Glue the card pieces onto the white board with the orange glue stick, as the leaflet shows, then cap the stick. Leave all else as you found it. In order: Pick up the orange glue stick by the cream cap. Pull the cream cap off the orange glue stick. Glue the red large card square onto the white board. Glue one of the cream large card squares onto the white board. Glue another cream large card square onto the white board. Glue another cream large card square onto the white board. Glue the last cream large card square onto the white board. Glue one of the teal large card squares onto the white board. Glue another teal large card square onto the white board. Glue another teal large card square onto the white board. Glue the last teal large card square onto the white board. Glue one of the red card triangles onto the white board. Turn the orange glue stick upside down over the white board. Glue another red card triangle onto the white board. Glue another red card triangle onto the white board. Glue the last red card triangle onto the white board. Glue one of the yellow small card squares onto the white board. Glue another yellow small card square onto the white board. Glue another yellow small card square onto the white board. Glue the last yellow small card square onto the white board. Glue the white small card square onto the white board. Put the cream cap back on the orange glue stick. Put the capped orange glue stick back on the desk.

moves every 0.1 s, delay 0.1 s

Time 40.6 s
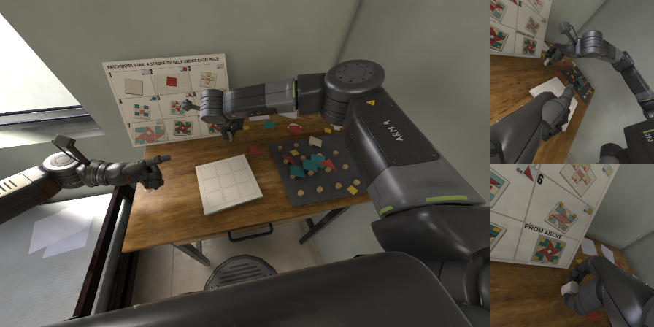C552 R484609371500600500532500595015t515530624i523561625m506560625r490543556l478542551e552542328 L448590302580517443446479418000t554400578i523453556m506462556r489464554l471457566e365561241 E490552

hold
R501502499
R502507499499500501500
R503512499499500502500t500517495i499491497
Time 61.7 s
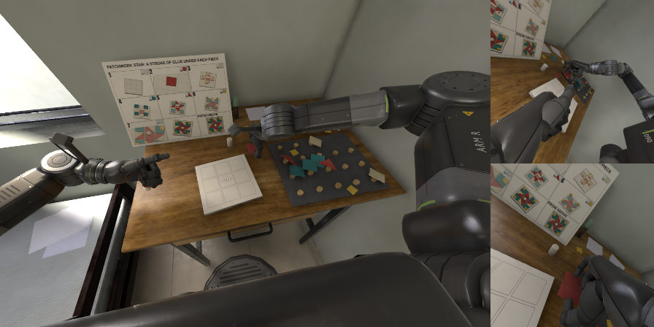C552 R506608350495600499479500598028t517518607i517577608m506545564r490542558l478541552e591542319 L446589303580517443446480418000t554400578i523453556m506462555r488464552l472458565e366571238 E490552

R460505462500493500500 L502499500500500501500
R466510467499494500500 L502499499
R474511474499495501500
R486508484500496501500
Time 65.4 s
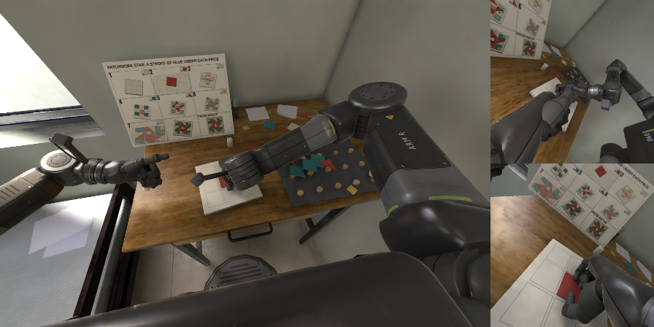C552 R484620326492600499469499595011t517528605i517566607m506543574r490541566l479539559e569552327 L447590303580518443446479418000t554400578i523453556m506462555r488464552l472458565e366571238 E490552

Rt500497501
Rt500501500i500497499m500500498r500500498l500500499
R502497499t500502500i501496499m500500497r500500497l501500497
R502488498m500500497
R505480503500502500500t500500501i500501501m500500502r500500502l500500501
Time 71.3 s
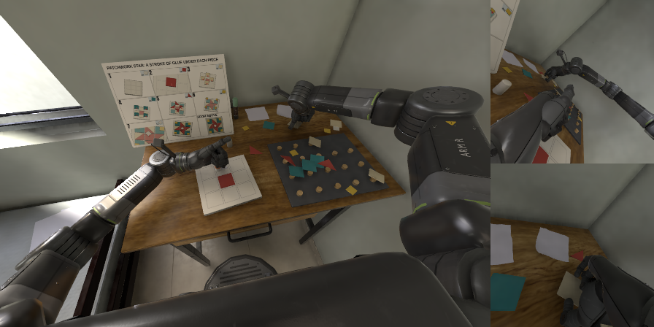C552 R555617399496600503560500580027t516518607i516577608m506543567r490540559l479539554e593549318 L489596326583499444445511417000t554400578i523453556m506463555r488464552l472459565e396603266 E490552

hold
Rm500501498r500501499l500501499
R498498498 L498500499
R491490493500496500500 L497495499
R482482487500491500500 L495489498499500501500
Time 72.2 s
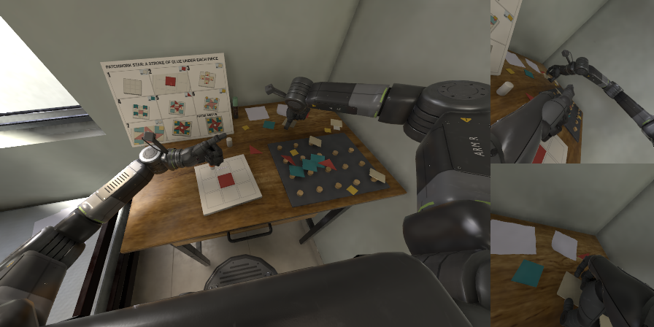C552 R542610389496600503543499590028t516518607i516577608m506544565r490542558l479541552e595545317 L483591323583503444444503417000t554400578i523453556m506463555r488464552l472459565e386595262 E490552

R451493464499484500500 L450495472495501511500e463468468
R452495465499485500500 L451497472495501510500e468469467
R452496465500485500500 L451498472495501510500l500500498
R453498464500485500500 L452498472495501510500
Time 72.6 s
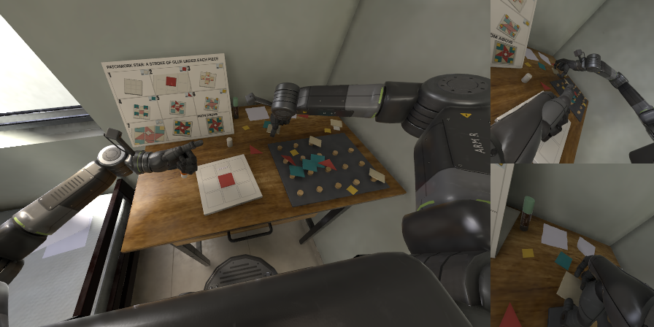C552 R524608376496600501522500598028t516518607i516577608m506544565r490542558l479541552e591543319 L464590312582512444445488417000t554400578i523453556m506462555r488464552l472459564e373582248 E490552

R453498464499485501500 L458498475497501507500
R453499465499485501500 L467497480498501505500
R453501465499485501500 L481498488l500500498
R454502465500484500500
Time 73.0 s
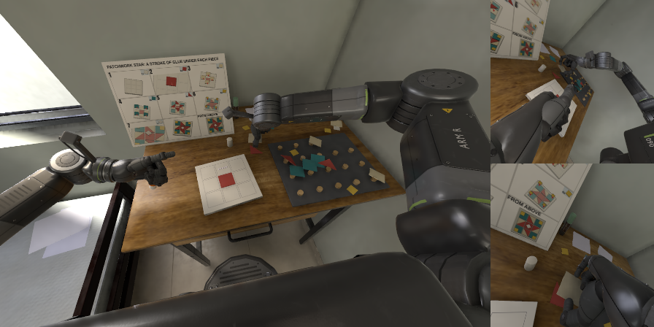C552 R504608362495600500501500600028t516518607i516577608m506544565r490542558l479541552e582543323 L448589303580517443446479418000t554400578i523453556m506463555r488464552l472459564e367574238 E490552

R456504467500483500500 L500499499
R458506468500482501500
R465509473500483501500e477502506
R475510479500486501500e483504503
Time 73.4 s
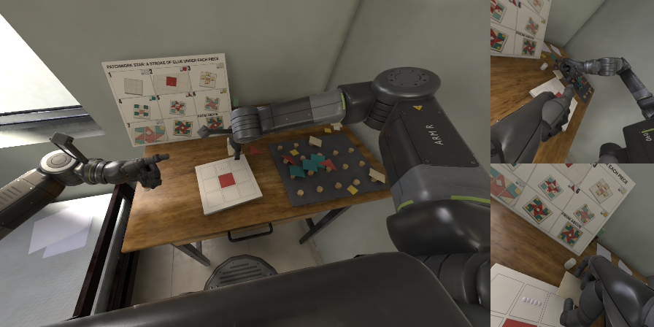C552 R486610348495600499477500597028t516518607i516577608m506544565r490542558l479541552e571545326 L447589303580517442446479419000t554400578i523453556m506463555r488464552l472459564e367574238 E490552

R487507488500492501500
R496505494
hold
hold
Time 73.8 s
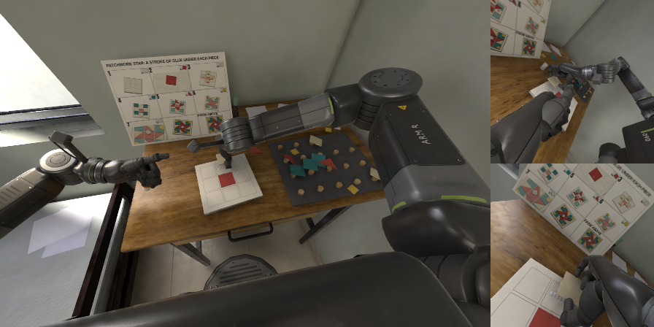C552 R481612344495600498468500595028t516518607i516577608m506544565r490542558l479541552e569545327 L447588303580517442446479419000t554400578i523453556m506463555r488464552l472460564e367574238 E490552

hold
hold
hold
R503499499 L503499499
hold
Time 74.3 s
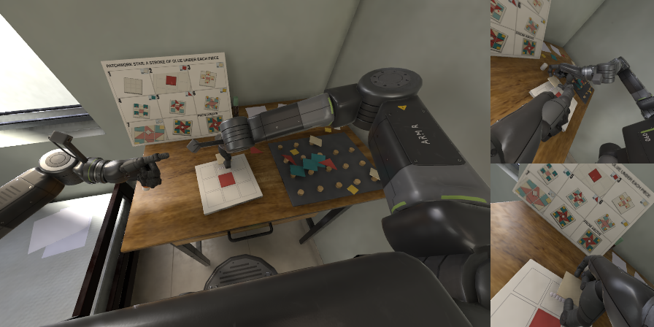C552 R481612344495600498468500595028t516518607i516577608m506544565r490542558l479541552e569545327 L447589303580517442446479419000t554400578i523453556m506463555r488464551l472460564e367574238 E490552

R503499500
hold
hold
hold
R499504491500500501500
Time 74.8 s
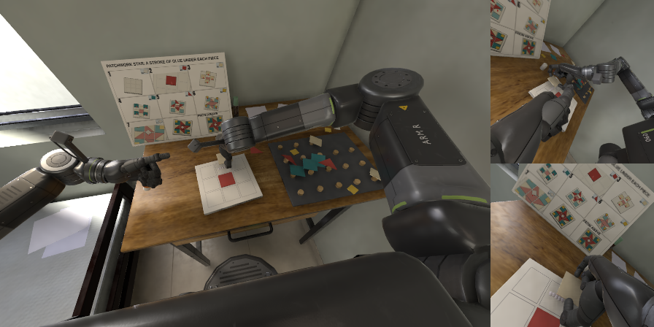C552 R481612344495600498468500595028t516518607i516577608m506544565r490542558l479541552e570545327 L447589303580517442446479419000t554400578i523453556m506463555r488464551l472460564e367574238 E490552

R497509484500500502500
R497512483
R498511487
R499510493
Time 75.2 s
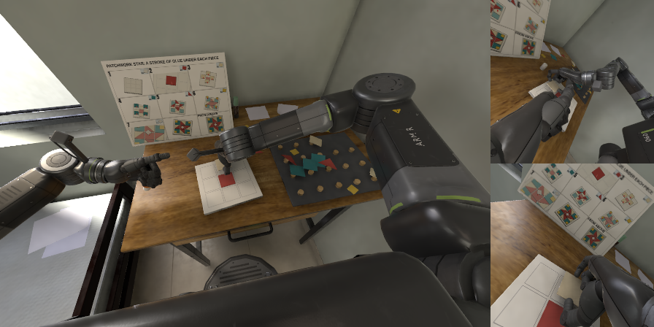C552 R480616339493600498468499595028t516518607i516577608m506544565r490542558l479541552e568548327 L447589303580517442446479419000t554400578i523453556m506463555r488464551l472460564e367574238 E490552

R500508497
hold
R502500499t500503500i500496499
R502498499t500501500i500499500
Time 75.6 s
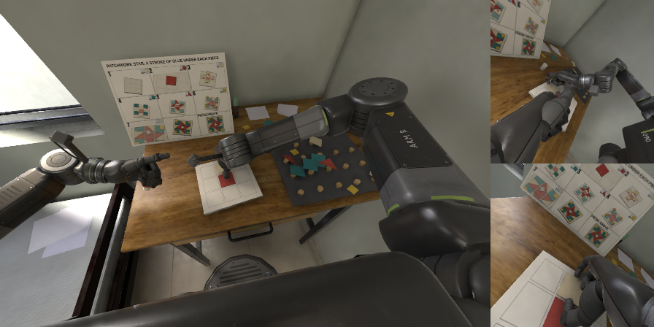C552 R480619338493600498468500595028t516518607i516577608m506544565r490542558l479541552e567550327 L447589303580517442446479419000t554400578i523453556m506463555r488464551l472460564e367574238 E490552

R501497499t500499500i500501500
R501496499t500499500i500502500
R501496499t500501499i500498499m500499510r500498508l500498507
R501497500t500504499i500495499m500499508r500499507l500498506
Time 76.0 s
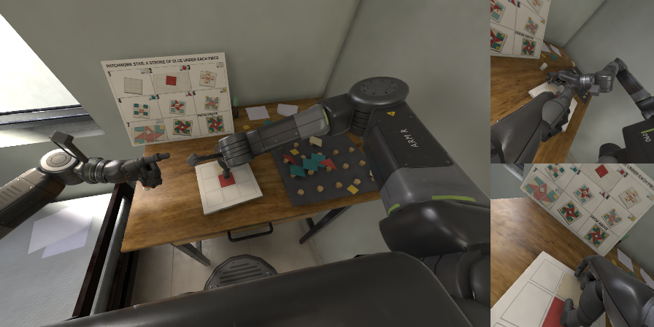C552 R480618338493600498468499595029t516517607i516578608m506544566r490541559l479540554e567549327 L447589303580517442446479419000t554400578i523453556m506463555r488464551l472460564e367574238 E490552

R501499500t500503500i500499500m500500508r500499507l500499506
Rt501507500i501495500
Rt501509500i500495500
R502503500i501494500
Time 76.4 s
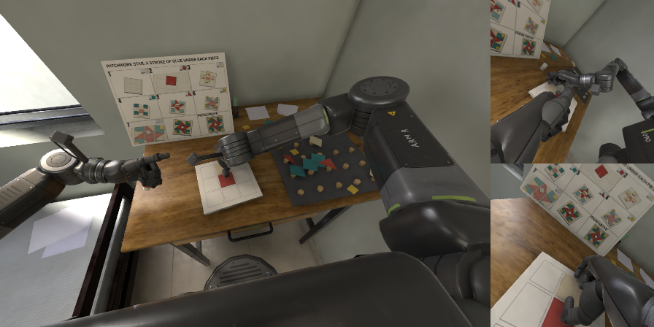C552 R480618339493600498468500595019t517524606i517572607m506544574r490540566l478539559e567549327 L447589303580517442446479419000t554400578i523453556m506463555r488464551l472460564e367574238 E490552

R502505499i501495500
R501504499t500499500i500495500
R501501499i500496500
Rt500500501
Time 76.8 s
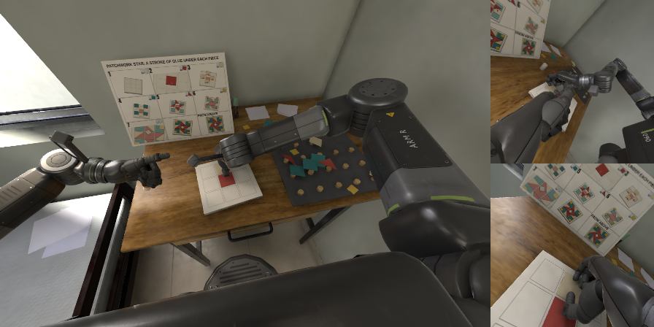C552 R480619339493600498468499595012t517528606i517566607m506544574r490540566l478539560e567550327 L447589303580517442446479419000t554400578i523453556m506463555r488464551l472460564e367574238 E490552

Rt500498500
Rt500501499i500497499m500500498r500500498l501500498
Rt501502499i501496499m500500497r500500497 Le499493501
Rm500500497l501500497 Le498488503
Rt500502500m500500497r500500497 Le497485503
Rt500502500m500500497r500500497l500500498 Le497486503
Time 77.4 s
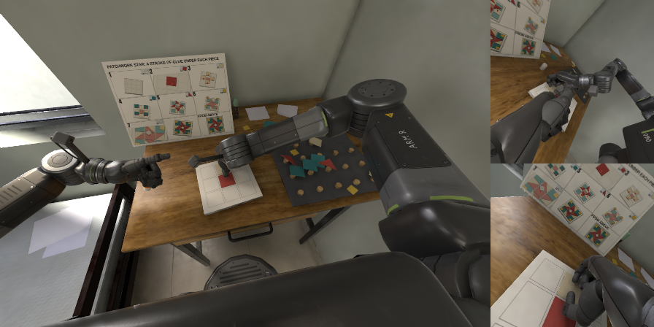C552 R480620339493600498468499595008t518530605i518562606m506544571r490540563l479539557e567550327 L447589303580517442446479419000t554400578i523453556m506463555r488464551l472460564e367571239 E490552

Rt500501501i499501501m500500497l500500498 Le497485503
Rm500500497r499501498l500501498 Le497486503
Rm500500499l500501499 Le498488503
Rt500499501m500500501r500501501l500500501
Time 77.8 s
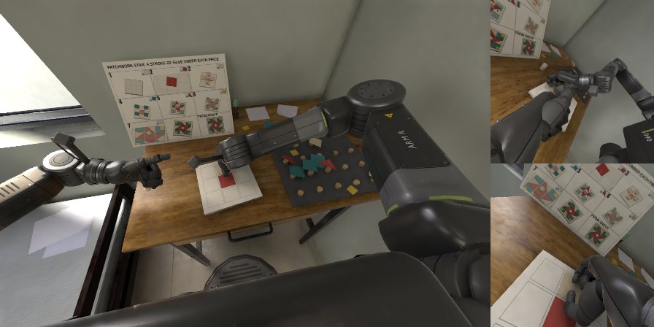C552 R480620339493600498468499595007t517531605i518562606m506544568r490540561l479540555e567550327 L447589303580517442446479419000t554400578i523453556m506463555r488464551l472460564e366567240 E490552

Ri499502501m500500503
Ri500502501r500500502l500499502
Rm500500503r500500502
Rl500500502
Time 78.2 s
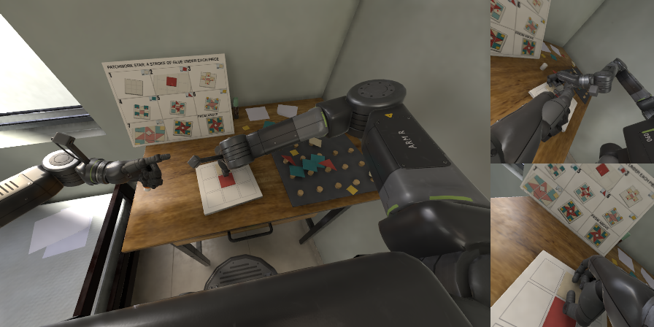C552 R480620339493600498468499595007t517531606i518563607m506544571r490541563l478539557e567550327 L447590303580517442446479419000t554400578i523453556m506463555r488464551l472460564e365565240 E490552

Rt500499501r500500502
R501495499m500500501
R501487500
R507478502500502501500t500499500m500500501 L513499502500500499500
R516474504500504501500t500499500m500500502r500500502l500500501 L532500507501500498500
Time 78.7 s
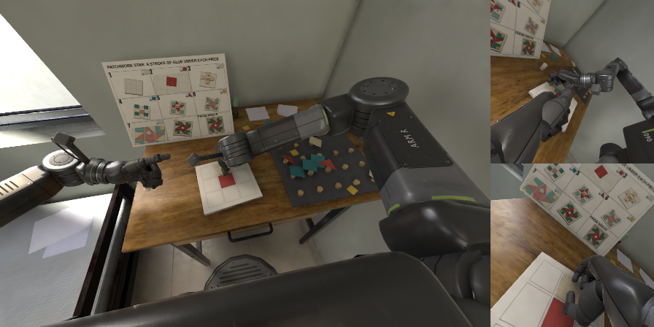C552 R481616339493600498469499595009t517530606i518564608m506544572r490541564l478540558e569548327 L449590303580517443446479419000t554400578i523453556m506463555r488464551l472460564e366566241 E490552

R529477509499508502500t500493501i499506500m500500502 L547500511502500497500
R542480514498511503500t499489501i498511500 L553500513503500495500e514525529
R550485517498512503500t498485504i497516504l501500501 L553500513503499494500e518532527
R552488517498512503500t498489503 L552499513503499493500l500500498e521532528
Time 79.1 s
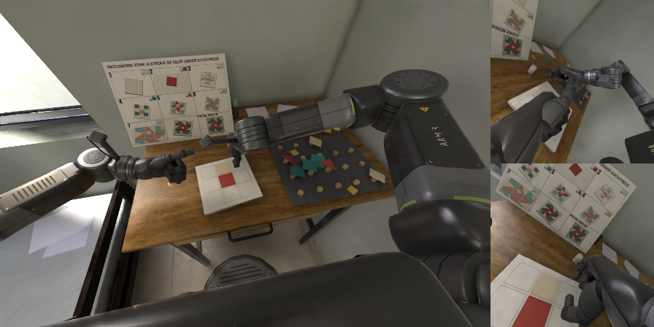C552 R495608344489599498482500598024t517520608i516574609m506544574r490541566l478540559e583544323 L468590308581513443444486418000t554400578i523453556m506462555r488464551l472460564e371575252 E490552

R551491517498511502500 L551498512503499494500e525532528
R552492517498510502500t499497501i500502500 L551499512504499494500e529531528
R553494518498509502500 L552500513504499493500r500499497e532529529
R553496518498509502500 L552500513503499493500
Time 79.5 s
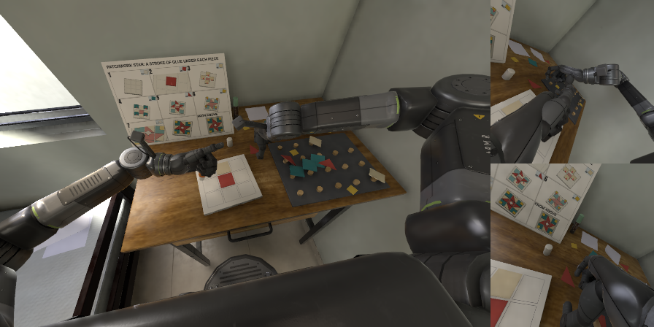C552 R515605352485599497496503600034t515513610i515581611m506544574r490541566l479540559e601543313 L488590314582508444444495417000t554400578i523453556m506463555r488464551l472460564e382588264 E490552

R553497518498509501500 L551502513503499492500l500500498
R553497518498509501500 L551503512504499492500
R552498517498509502500 L544506510505499492500
R551498518498509502500 L535510508505499492500l500500497e536525510
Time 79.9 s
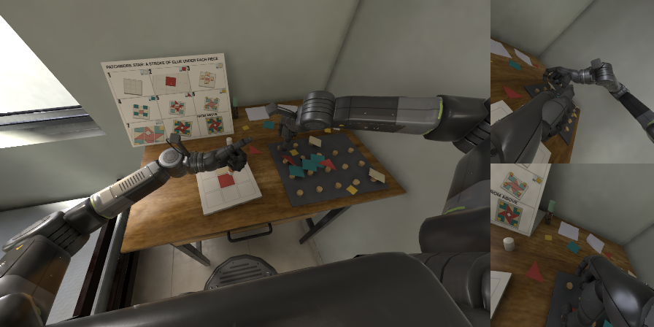C552 R536604359482598496508506599035t515513611i515581611m506544574r490541566l479540559e614544302 L508591319583502444444505417000t554400578i523453556m506463555r488465551l472460564e397598273 E490552

R552499517498510502500 L522510505503499494500
R551500517498510502500e518501477
R551502518498511502500e514501481
R549504518497512502500e510501485
